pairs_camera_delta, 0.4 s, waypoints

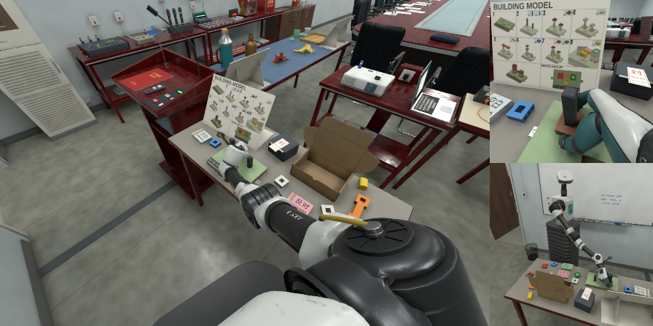R -64 -57 969, -43 23 88, 69 -55 48, 53, tips 15 13 124, 23 81 125, 7 80 125, -10 43 56, -22 42 51. Base. Head -31 48. Camera 729, 0 -67 -75

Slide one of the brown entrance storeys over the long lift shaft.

position x=+1 y=-2 z=-4 grip=+10 thumb thumb_x=+0 thumb_y=-4 thumb_z=+0 index index_x=+0 index_y=+4 index_z=+0 middle middle_x=-1 middle_y=+9 middle_z=+0 ring ring_x=+0 ring_y=-2 ring_z=+7 little little_x=+1 little_y=-2 little_z=+6 | base forward=+0 left=+0 turn_left=+0.0 | head pan=+0.1 tilt=+0.0
